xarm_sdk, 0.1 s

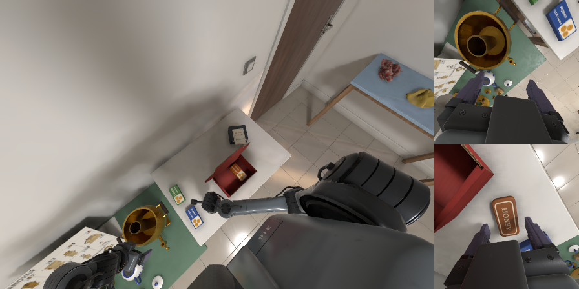R 223 -20 58, 0 0 -100, -84 55 0, 77. L 300 340 211, 0 0 -100, -86 -50 0, 94. Base. Head -43 68. Camera 202 -39 965, 27 -26 -93, -68 -73 0
right.set_servo_cartesian([223.0, -20.0, 57.9, -179.8, -0.2, -123.3])
right.set_gripper_position(698)
left.set_servo_cartesian([299.7, 340.2, 211.0, 179.9, 0.2, -59.8])
left.set_gripper_position(850)
base.move(0.0, 0.0, 0.0)
head.move(-43.1, 68.0)

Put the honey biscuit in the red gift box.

right.set_servo_cartesian([223.0, -19.9, 48.9, -179.8, -0.2, -123.8])
left.set_servo_cartesian([299.8, 340.1, 211.0, 179.9, 0.2, -59.8])
